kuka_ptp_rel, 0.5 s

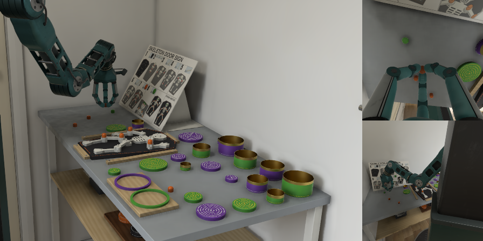R joints -75 30 84 19 -78 152, 184 508 61, 1 1 -100, 25 -97 -1, 10, tips 0 -14 152, 11 6 152, -11 7 152. Torso joints 641. Base. Camera 658 -1321 593, -9 95 -30, 99 10 4

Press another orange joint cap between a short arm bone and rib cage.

PTP_REL {A1 13.59, A2 -8.44, A3 15.49, A4 6.33, A5 -10.66, A6 -7.32}
GRIP(0.0)
